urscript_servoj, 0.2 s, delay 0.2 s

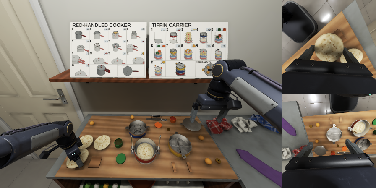R joints 8 5 18 76 -22 103 6, 391 -288 325, 0 0 -100, 0 100 0, 110. L joints 1 7 -17 114 -21 55 -51, 357 346 76, 0 0 -100, 70 71 0, 95. Torso joints 435. Base. Head 0 31. Camera 62 0 652, 86 0 -51, 0 -100 0
servoj([0.1422, 0.0809, 0.3226, 1.3255, -0.3784, 1.7899, 0.1071]) # right
rq_move(0) # right
servoj([0.0237, 0.1289, -0.2925, 1.9844, -0.3672, 0.9576, -0.8898]) # left
rq_move(34) # left
set_torso([0.435])
set_base([0.000, 0.000, 0.0000])
set_head([0.0006, 0.5374])

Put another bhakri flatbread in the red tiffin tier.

servoj([0.1423, 0.0818, 0.3225, 1.3248, -0.3784, 1.7896, 0.1070]) # right
servoj([-0.1693, 0.1098, -0.1605, 2.0907, -0.4022, 0.9886, -0.5394]) # left
rq_move(37) # left
set_base([0.000, 0.000, -0.0002])
set_head([-0.0023, 0.5399])
